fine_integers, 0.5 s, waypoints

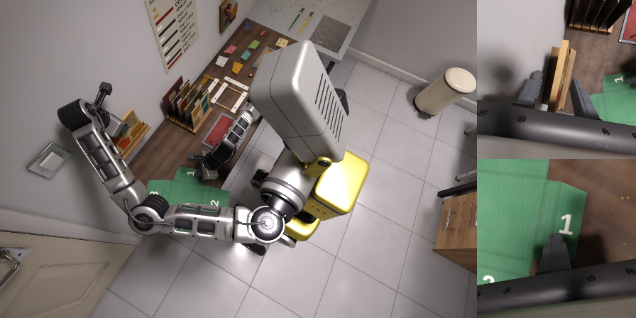R 363 135 17, 35 36 -86, 72 -69 0, 0. L 601 186 292, 22 -38 -90, -97 -5 -22, 44. Base. Camera 108 340 981, 14 -35 -93, -85 -53 7
36334,13483,1674,-26207,-11151,-7095,0,60060,18621,29225,20901,-20821,6690,4388,0,0,0

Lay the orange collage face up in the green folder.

36335,13482,1488,-26229,-11150,-7054,0,60058,18611,27629,20956,-20889,6618,388,-6,1,1
